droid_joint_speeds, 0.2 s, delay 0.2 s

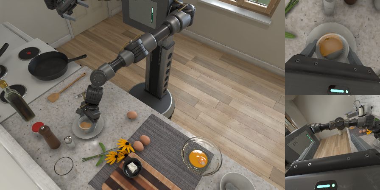R joints 65 56 -38 111 -43 51 -88, 453 -182 408, -18 98 -7, 97 16 -19, 110. L joints 85 -5 -133 20 -42 23 -51, 806 153 35, 44 -6 -90, -14 -99 0, 89. Torso joints 807. Camera 1055 721 959, -50 -38 -77, -62 78 1

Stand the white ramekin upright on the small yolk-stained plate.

[0.00, 0.00, 0.00, 0.00, 0.00, 0.00, 0.00, 0.00, 0.00, -0.01, -0.02, -0.02, 0.00, 0.02, 0.01, 0.00, 0.000]
